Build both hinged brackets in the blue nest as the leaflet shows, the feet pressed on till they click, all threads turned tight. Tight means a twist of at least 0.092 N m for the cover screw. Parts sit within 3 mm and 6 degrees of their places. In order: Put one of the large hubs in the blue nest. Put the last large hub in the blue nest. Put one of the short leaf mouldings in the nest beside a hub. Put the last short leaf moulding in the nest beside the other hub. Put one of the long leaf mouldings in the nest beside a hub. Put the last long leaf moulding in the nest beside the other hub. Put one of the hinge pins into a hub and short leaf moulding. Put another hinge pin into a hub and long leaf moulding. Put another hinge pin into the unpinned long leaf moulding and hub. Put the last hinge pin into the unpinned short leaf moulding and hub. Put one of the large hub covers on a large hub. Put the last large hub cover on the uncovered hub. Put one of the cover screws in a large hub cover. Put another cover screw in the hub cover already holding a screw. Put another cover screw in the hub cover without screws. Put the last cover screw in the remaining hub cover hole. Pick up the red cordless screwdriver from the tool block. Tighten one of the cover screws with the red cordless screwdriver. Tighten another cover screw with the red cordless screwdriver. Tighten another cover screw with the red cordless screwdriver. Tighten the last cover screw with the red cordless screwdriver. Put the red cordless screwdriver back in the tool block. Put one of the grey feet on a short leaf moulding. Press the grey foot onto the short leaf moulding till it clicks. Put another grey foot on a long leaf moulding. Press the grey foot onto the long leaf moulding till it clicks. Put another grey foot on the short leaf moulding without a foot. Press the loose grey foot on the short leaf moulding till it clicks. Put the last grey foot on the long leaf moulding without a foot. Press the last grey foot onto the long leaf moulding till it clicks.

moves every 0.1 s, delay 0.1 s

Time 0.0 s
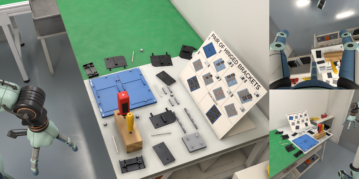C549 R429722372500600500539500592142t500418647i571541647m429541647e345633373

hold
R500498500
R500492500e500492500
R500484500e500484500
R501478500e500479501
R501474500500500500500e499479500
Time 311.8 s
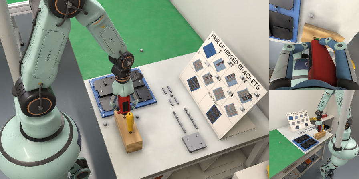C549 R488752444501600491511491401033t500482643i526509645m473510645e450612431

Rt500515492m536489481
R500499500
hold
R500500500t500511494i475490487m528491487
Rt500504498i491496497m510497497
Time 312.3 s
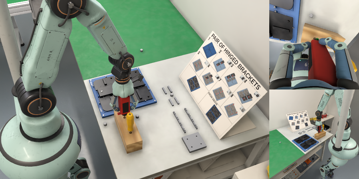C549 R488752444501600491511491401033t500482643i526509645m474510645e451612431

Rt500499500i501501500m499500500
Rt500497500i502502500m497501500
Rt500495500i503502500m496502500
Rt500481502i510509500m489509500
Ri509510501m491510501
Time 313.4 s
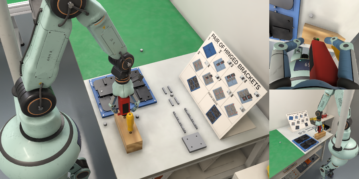C549 R488752444501600491511491401065t500460646i536520646m464520646e451612431

R500487500
R500478500
R500470500
R500463500
R500460500
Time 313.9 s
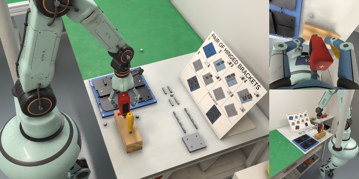C549 R488739444502600491511491401066t500459646i536520646m465520646e439607425

R500463500
R500469500
R500479500
R500487500
R500494500
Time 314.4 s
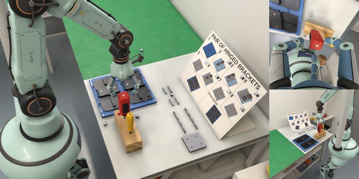C549 R488725444502600491511491401066t500459646i536520646m465520646e429604420

hold
hold
R500493500t500505500i495498500m505497500
R500484500t500511500i490495500m510494500
R500475500t500511500i490495500m510494500
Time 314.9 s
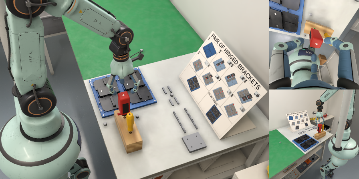C549 R488720444501600491511491401057t500464646i532518646m469518646e426604419

R500471500t500511500i490494500m510494500
R500476500t500510500i491495500m506497500
R500484500t500503499i496498499m504498499
R501492500t500503500i497498500m504498500
Ri498498499m504498499
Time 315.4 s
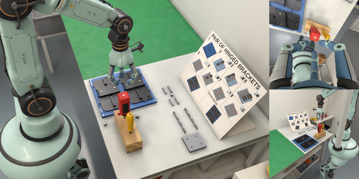C549 R488710444502600491511491401033t500475646i521512646m479512646e420603415

R500500500t500507498i493496497m508496497
Rt500501500i499500500m501499500
Rt500500501i500500502
Rt500501500i499500500m501499500 B500502500
Rt500499501i502501501m499501501 B499506500
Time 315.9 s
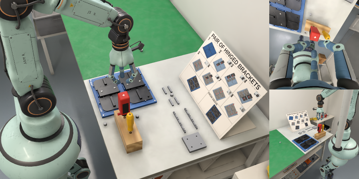C549 R488710444501600491511491401026t500479646i519511646m482510646e420603416

Ri500500501m499501501 B498511500
Rt500499501 B498515500
B498519500
B497522499
B496526499
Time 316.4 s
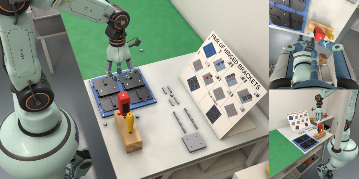C549 R484710452501600491511491401027t500478647i519511647m481511647e416603423

B496529500
B495531500
B495534499
B495535499
B495537500
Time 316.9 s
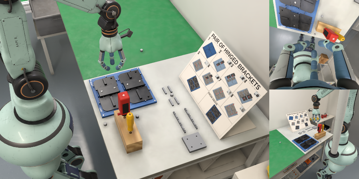C549 R476710467501600491511491401027t500478647i519511647m481511647e407603439

B495538500
B495538499
B495538499
B494538499
B495536500
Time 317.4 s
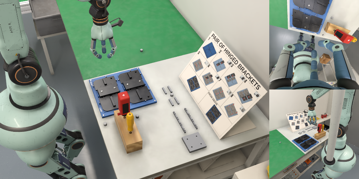C549 R466710485501600491511491401027t500478647i519511647m481511647e398603457

B495535500
B495533500
B496531499
B496527499
B496524500
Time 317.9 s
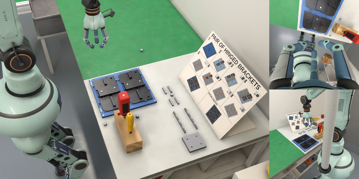C549 R458710499501600491511491401027t500478647i519511647m481511647e391603470

B497521500
B498517500
B498513500
B499508500
B500504500
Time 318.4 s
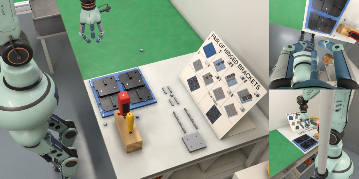C549 R453710508501600491511491401027t500478647i519511647m481511647e385603480

hold
hold
hold
hold
hold
hold
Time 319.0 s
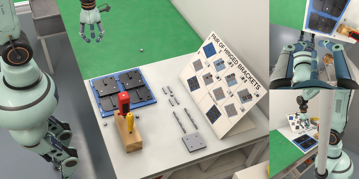C549 R454710508501600491511491401027t500478647i519511647m481511647e385603480

R504504505500497500500
R509509511500493501500
R515515518501488501500
R520520525501484501500
R525526532501479502500
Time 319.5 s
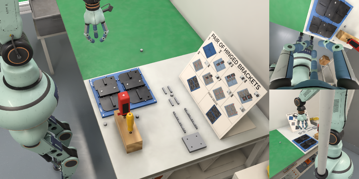C549 R458714514501600491524491403027t500478647i519511647m481511647e391604483

R530530538502475502500
R533533541502473502500
R534534543502471502500
R535535544502471501500
R535535544503471501500
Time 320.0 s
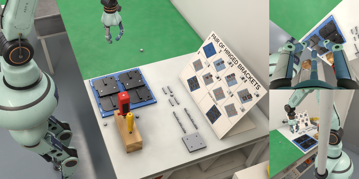C549 R477733537500600494570495429027t500478647i519511647m481511647e420616503

R535535544503471501500
R535534543503471501500
R534534543503471500500
R532532540503471500500
R529530536503468500500
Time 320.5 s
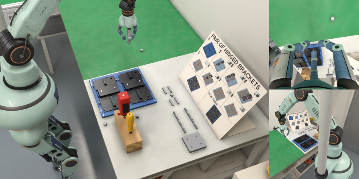C549 R495752560499600497597500475027t500478647i519511647m481511647e439638520

R527528533503466500500
R524526529502475499500
R521526527502486499500
R517527521
R513527515
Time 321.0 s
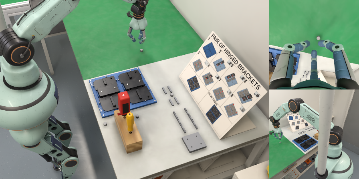C549 R506765574499600500599501512027t500478647i519511647m481511647e446656528

R507522508
R503515503
R501507500
hold
R500500500
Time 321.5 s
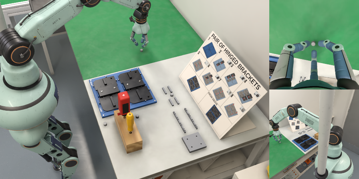C549 R509774577500600500599500512027t500478647i519511647m481511647e450666531

hold
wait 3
R501507497500499500500
R503513494
R503515493500499500500
R503514494500499500500
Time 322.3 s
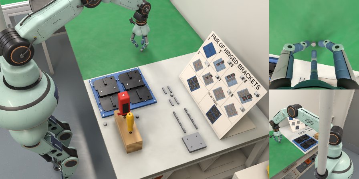C549 R509778576500600500599500513027t500478647i519511647m481511647e451669531

R501513497
R501510499
R500505500
R500502500
hold
